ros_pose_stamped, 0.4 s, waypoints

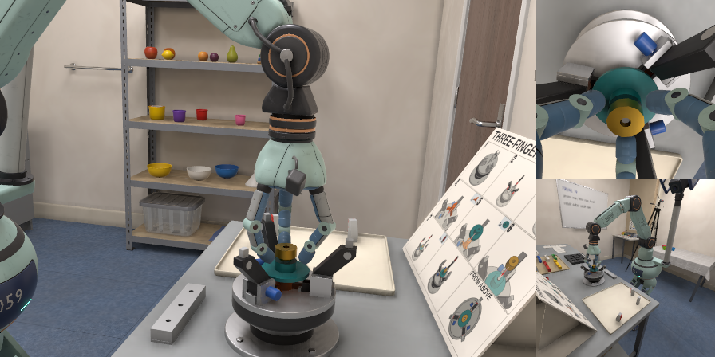R 507 -37 126, 0 0 -100, -96 30 0, 38, tips 0 -27 147, 23 14 147, -23 14 146. Base. Camera 595 -646 372, -18 95 -24, 98 20 4
pose: {position: {x: 0.5072, y: -0.0371, z: 0.1259}, orientation: {x: -0.593, y: 0.805, z: 0.000, w: 0.002}}
gripper: {position: 0.0380}
thumb: {thumb_x: 0.0000, thumb_y: -0.0274, thumb_z: 0.1466}
index: {index_x: 0.0234, index_y: 0.0136, index_z: 0.1467}
middle: {middle_x: -0.0228, middle_y: 0.0135, middle_z: 0.1463}
base: {forward: 0.0000, left: 0.0000, turn_left: 0.000}

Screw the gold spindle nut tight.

pose: {position: {x: 0.5071, y: -0.0372, z: 0.1260}, orientation: {x: -0.585, y: 0.811, z: 0.000, w: 0.003}}
gripper: {position: 0.0299}
thumb: {thumb_x: 0.0000, thumb_y: -0.0224, thumb_z: 0.1466}
index: {index_x: 0.0194, index_y: 0.0106, index_z: 0.1467}
middle: {middle_x: -0.0198, middle_y: 0.0115, middle_z: 0.1463}
